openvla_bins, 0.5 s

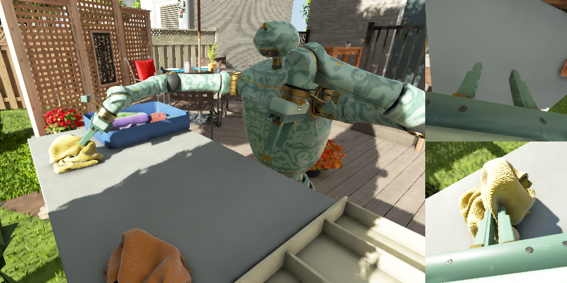R -473 -1 897, -66 75 7, -35 -39 85, 8. L 164 9 635, -23 90 38, -70 12 -70, 45. Base. Camera 1232, 1 -92 -39

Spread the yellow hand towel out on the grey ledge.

152 78 103 120 102 131 11 128 128 128 128 128 128 104 128 128 128
